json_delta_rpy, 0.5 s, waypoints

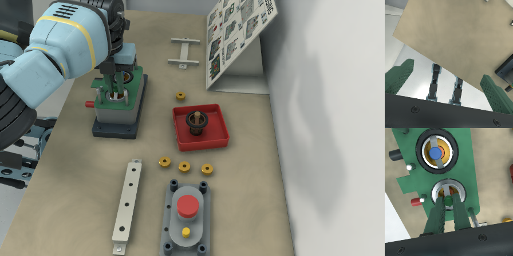R 389 -299 102, 1 0 -100, 92 -38 1, 14. L 471 82 233, 0 0 -100, 0 -100 0, 110. Base. Camera 336 -944 661, 26 61 -75, 94 -33 5

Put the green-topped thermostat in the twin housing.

{"right": {"position": {"x": 0.1, "y": 0.1, "z": -3.3}, "rotation": {"roll": -0.1, "pitch": 0.0, "yaw": 0.0}, "grip": 0.40}, "left": {"position": {"x": -0.1, "y": 0.0, "z": 0.0}}, "base": {"forward": 0.3, "left": -0.2, "turn_left": 0.0}}
